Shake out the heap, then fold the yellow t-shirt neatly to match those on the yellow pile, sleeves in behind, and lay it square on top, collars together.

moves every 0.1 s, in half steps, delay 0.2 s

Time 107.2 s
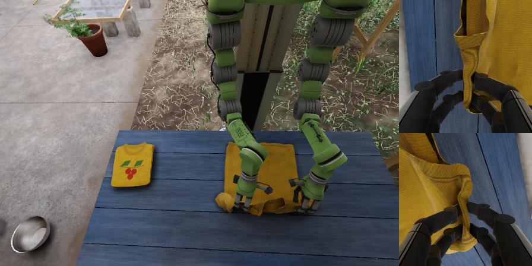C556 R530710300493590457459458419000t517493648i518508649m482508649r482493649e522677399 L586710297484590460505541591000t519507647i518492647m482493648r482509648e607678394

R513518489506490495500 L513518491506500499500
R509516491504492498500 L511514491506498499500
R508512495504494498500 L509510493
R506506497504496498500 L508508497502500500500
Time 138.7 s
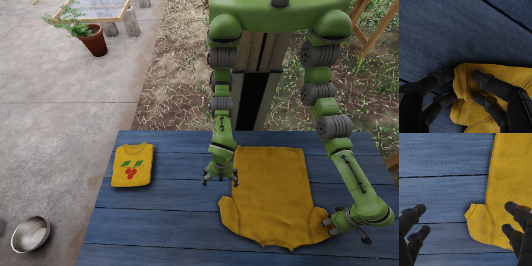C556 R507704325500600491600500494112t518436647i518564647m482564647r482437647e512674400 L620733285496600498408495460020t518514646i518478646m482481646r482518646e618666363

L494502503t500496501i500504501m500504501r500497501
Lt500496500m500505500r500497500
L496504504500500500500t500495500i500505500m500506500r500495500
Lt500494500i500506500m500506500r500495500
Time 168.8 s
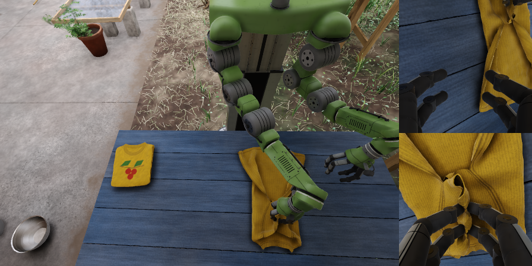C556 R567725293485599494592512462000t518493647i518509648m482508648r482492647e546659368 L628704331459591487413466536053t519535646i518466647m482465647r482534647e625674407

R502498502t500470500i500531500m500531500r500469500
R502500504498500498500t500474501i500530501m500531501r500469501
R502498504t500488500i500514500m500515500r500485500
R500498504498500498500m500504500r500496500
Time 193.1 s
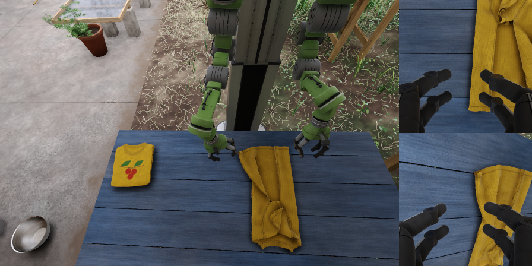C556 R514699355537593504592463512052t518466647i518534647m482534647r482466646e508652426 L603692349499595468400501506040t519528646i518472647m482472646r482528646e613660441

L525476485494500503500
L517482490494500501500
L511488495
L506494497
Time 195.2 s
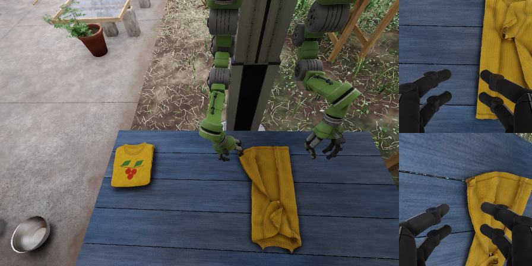C556 R525712360540592506590460515044t518470646i518530647m482530647r482470647e512660432 L608686345498593463400500505040t519528646i518472647m482472646r482528646e614659439

R521522512
R519522512500498498500
R519520512
R522522514500498498500
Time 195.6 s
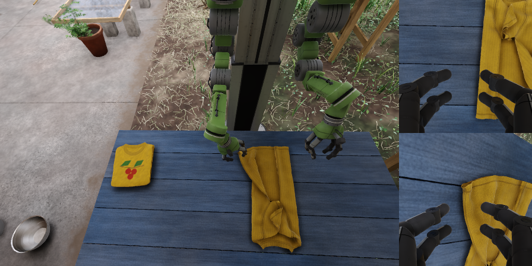C556 R530717362541591508589458517044t518470646i518530647m482530647r482470647e513663434 L608686345498593463400500505040t519528646i518472647m482472646r482528646e614659439

R517524510
R513528509
R513528505
R513528505
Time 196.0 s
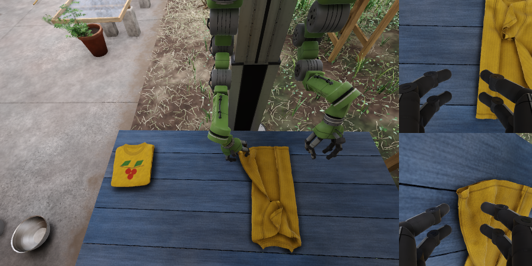C556 R534722364542591508589458517044t518470646i518530647m482530647r482470647e514665436 L608686345498593463400500505040t519528646i518472647m482472646r482528646e614659439

R511526505
R507522505
R507516505
R504510504
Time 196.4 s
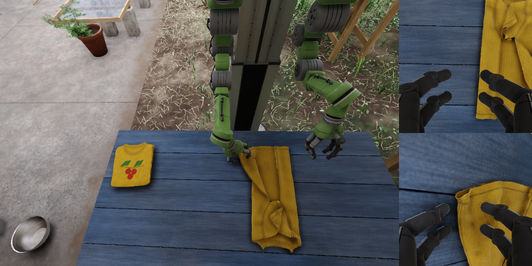C556 R536728365542591508589458517044t518470646i518530647m482530647r482470647e515668437 L608686345498593463400500505040t519528646i518472647m482472646r482528646e614659439

R502506502
hold
hold
R504502502t500501501i500497500m500497500r500503500
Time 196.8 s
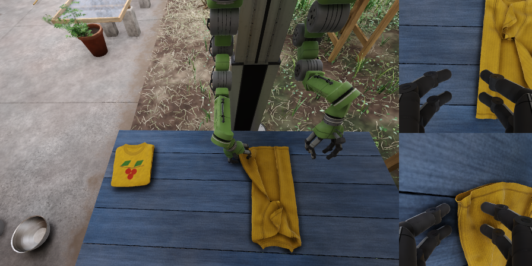C556 R537730365541591508589458517043t518471646i518530647m482530647r482471647e515668437 L608686345498593463400500505040t519528646i518472647m482472646r482528646e614659439

R506504503t500504501i500494500m500494500r500505500
R506504503
R507504505t500504501i500494500m500494500r500505500
R507504505t500504500i500494500m500494500r500505500
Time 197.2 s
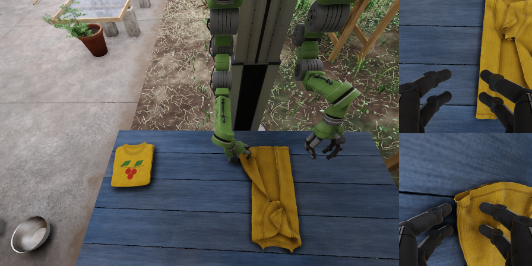C556 R537730365541591508589458517034t518475646i518526647m482525647r482474647e515668437 L608686345498593463400500505040t519528646i518472647m482472646r482528646e614659439

R506504503t500504500i500494500m500494500r500505500
R506504503t500504500i500494500m500494500r500505500
R506504503t500504501i500494500m500494500r500505500
R506502503t500503501i500494500m500494500r500505500
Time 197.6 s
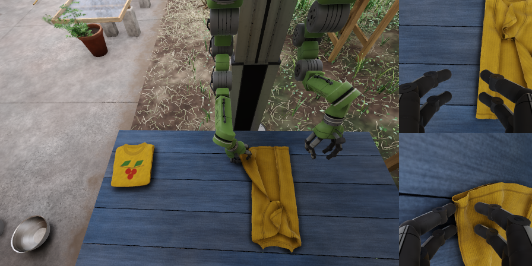C556 R539731365541591508589458517022t518481646i518519647m482519647r482480646e515669437 L608686345498593463400500505040t519528646i518472647m482472646r482528646e614659439

R506502503t500503501i500494500m500494500r500504501
R506502503t500504500i500494500m500494500r500505500
R506504503t500504500i500494500m500494500r500505500
R506504503t500505500i500494500m500494500r500506500
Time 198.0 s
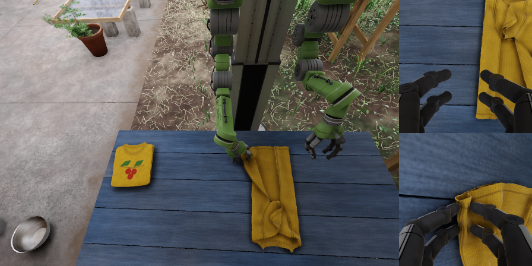C556 R540731366541591508589458517010t518486646i518513647m482512647r482485647e515669438 L608686345498593463400500505040t519528646i518472647m482472646r482528646e614659439

R506502503i500494500m500494500r500505500
Rt500504501i500494500m500494500r500505500
Rt500504500i500493499m500494499r500506499
Rt500505500i500492499m500493499r500506500
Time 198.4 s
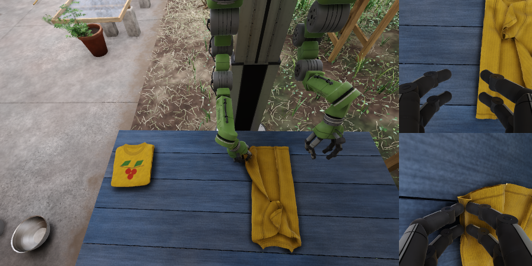C556 R541732366541591508589458517001t518491647i518508648m482507648r482490647e516669438 L608686345498593463400500505040t519528646i518472647m482472646r482528646e614659439

Rt500501499i500496498r500507499
Rt500503499i500494498m500495498r500504499
Rt500513494i500479490m500480490r500519491
Rt500523488i500467480m500467479r500532481
Rt500530482i500458470m500459469r500540471
hold
Ri500460471m500459470r500540472
hold
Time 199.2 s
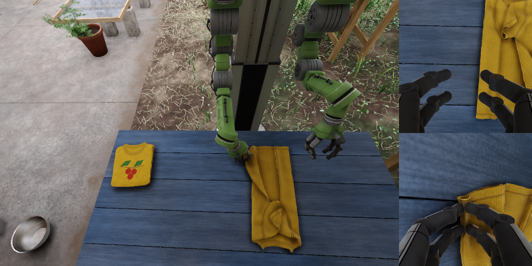C556 R541732366542591508589458517000t517493647i518506648m482507648r482491648e516669438 L608686345498593463400500505040t519528646i518472647m482472646r482528646e614659439

hold
Rt501528483
R500500502
R500498502500500502500
R500494504498502504500
R502490504498502504500
R503488506499502506500
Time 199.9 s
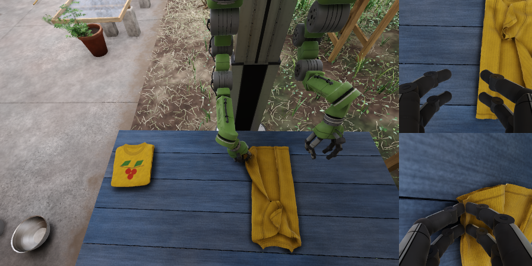C556 R541731366540591508590459517000t518494647i518506648m482506648r482491648e516669439 L608686345498593463400500505040t519528646i518472647m482472646r482528646e614659439

R503486506499504508500
R503484506499504508500
R503484506499504508500
R503486506499504508500
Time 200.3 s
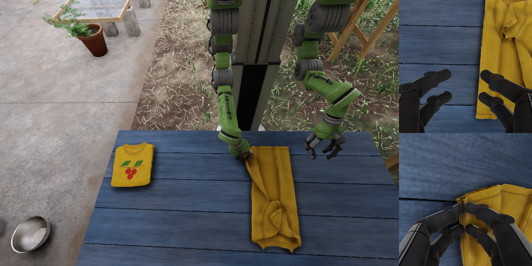C556 R541729367535593506592464515000t518494647i518506648m482506648r482491648e516668440 L608686345498593463400500505040t519528646i518472647m482472646r482528646e614659439

R503486506499504506500
R503488506499504506500
R503492506
R500492502498502502500
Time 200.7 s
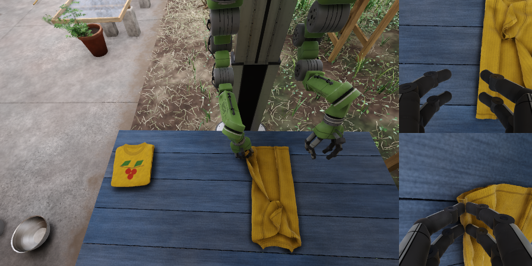C556 R542726368530595504594470512000t518494647i518506648m482506648r482491648e517667442 L608686345498593463400500505040t519528646i518472647m482472646r482528646e614659439

R500496502
hold
hold
hold
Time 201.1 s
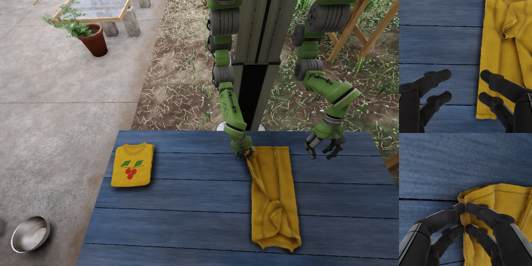C556 R542725368529596503595471512000t518494647i518506648m482506648r482491648e517667443 L608686345498593463400500505040t519528646i518472647m482472646r482528646e614659439

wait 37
R500496502500500502500
R502494504501502506500
R507492505499504508500
R509490507499504510500
R513486507499506512500
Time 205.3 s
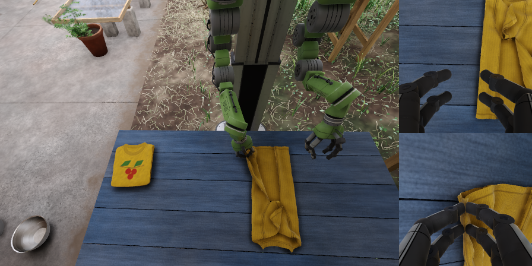C556 R542725368527596503596473511000t519495646i518506648m482506648r482491648e517667443 L608686345498593463400500505040t519528646i518472647m482472646r482528646e614659439

R513486509500506514500
R513486509500506514500
R513486507498506516500
R513486507498508516500
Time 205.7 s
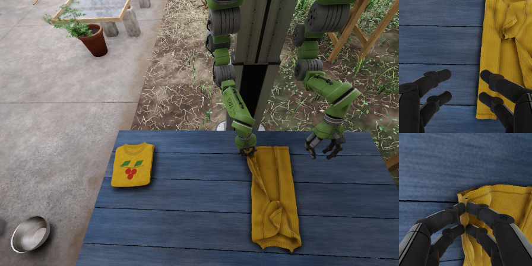C556 R545722370517598502598483507000t519495646i518506648m482506648r482491648e518665444 L608686345498593463400500505040t519528646i518472647m482472646r482528646e614659439

R513488509500508514500
R519494506500506514500
R523500506500506516500t500525484
R525502503500506514500
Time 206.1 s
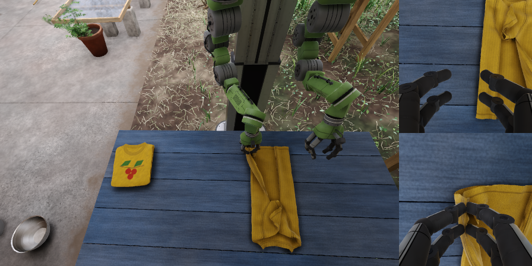C556 R547720371506600500600494501000t519495646i518506648m482506648r482491648e520664444 L608686345498593463400500505040t519528646i518472647m482472646r482528646e614659439

R525502503502504514500
R527502503502504516500
R525502505502506516500i500459470
R525502503500506514500
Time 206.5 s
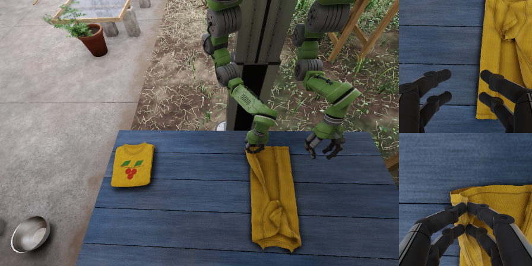C556 R553720371494600500600506498000t519496645i518506648m482506648r482491648e524662440 L608686345498593463400500505040t519528646i518472647m482472646r482528646e614659439

R525504503500504514500
R523508504499504512500
R519514504501504510500
R516516502501504508500
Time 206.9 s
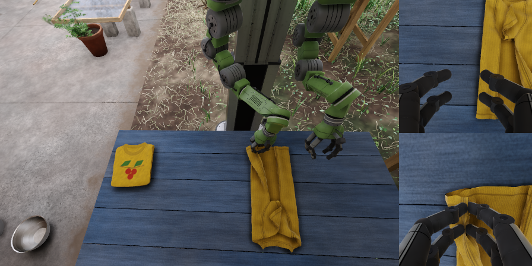C556 R558721372482598501598518494000t519497645i518507649m482506648r482491648e529661436 L609686345498593463400500505040t519528646i518472647m482472646r482528646e614659439

R516516502501504508500
R516518502501502508500
R516518502499502508500
R514514502499504506500
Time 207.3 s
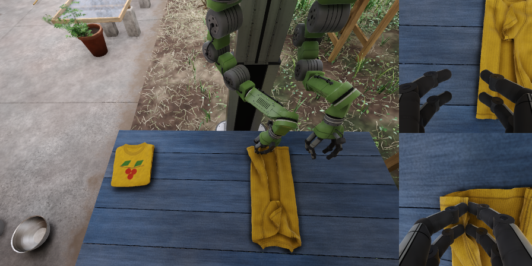C556 R561725372475597503596525491000t519497645i518507649m482506648r482491648e533661433 L609686345498593463400500505040t519528646i518472647m482472646r482528646e614659439

R512512503501504506500
R508510501500502504500
R506506501500500502500
R502502502500500502500
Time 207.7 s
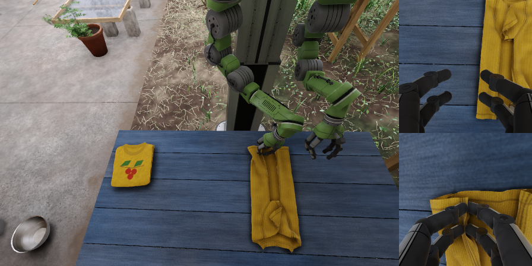C556 R565729372470595504595530489000t519497645i518507649m482506648r482491648e536661430 L609686345498593463400500505040t519528646i518472647m482472646r482528646e614659439

hold
hold
hold
hold
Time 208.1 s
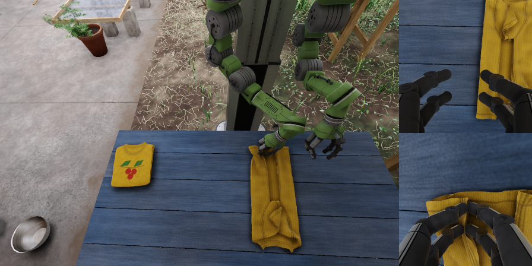C556 R565729372469595504594531489000t519497645i518507649m482506648r482491648e537661430 L609686345498593463400500505040t519528646i518472647m482472646r482528646e614659439

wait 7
R502498502500500498500t500518488i500464475m500466476r500534477
R506498501500500496500t500501497i500487490m500488491r500513491
R506498501500500496500t499482501i500513497m500514498r500489498
R506498501500500496500t499478502i500521498m500522499r500481499
R506498501t500475502i500524499m500525500r500478500
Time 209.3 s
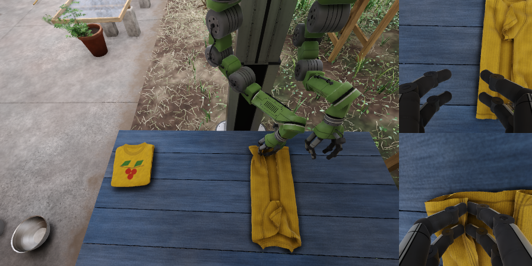C556 R566729372471596504595529489000t519495644i518507648m482507647r482491647e537661430 L609686345498593463400500505040t519528646i518472647m482472646r482528646e614659439

R506498501498500496500t500487501i500516501m500516501r500485501
R506500501t500496500i500506500m500505500r500495500
R506500501500500496500
R506498501500500496500t500502500i500499500
